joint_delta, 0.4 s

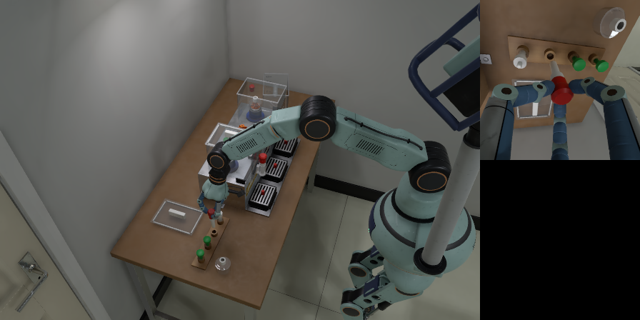R joints -12 56 68 15 43 -68, 633 188 870, 9 22 -97, 33 91 24, 23, tips 0 -16 143, 16 12 145, -19 11 145. Torso joints 308. Base. Camera 194 987 2078, 26 -64 -72, -93 -36 -2

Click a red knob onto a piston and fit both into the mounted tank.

R520357642505507477485t500521488i471482480m530484480 B500500500
